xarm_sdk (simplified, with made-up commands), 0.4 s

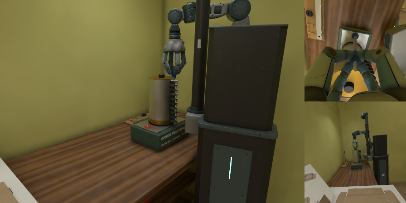R 127 341 341, 0 0 -100, -77 -64 0, 22, tips 0 -20 159, 21 0 159, 0 21 158, -21 0 158. Base. Camera -922 -41 478, 87 42 -26, 43 -90 0
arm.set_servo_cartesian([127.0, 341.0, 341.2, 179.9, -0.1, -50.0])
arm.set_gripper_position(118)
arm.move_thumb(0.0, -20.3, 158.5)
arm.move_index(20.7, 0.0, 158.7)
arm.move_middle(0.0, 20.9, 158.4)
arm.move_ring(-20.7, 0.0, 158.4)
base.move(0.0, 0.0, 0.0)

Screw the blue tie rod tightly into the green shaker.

arm.set_servo_cartesian([126.0, 340.2, 340.7, 180.0, 0.0, -100.3])
arm.set_gripper_position(17)
arm.move_thumb(0.0, 1.3, 146.5)
arm.move_index(-10.0, 0.0, 140.1)
arm.move_middle(0.0, -8.6, 140.6)
arm.move_ring(9.1, 0.0, 140.5)
base.move(0.2, 0.0, 0.0)
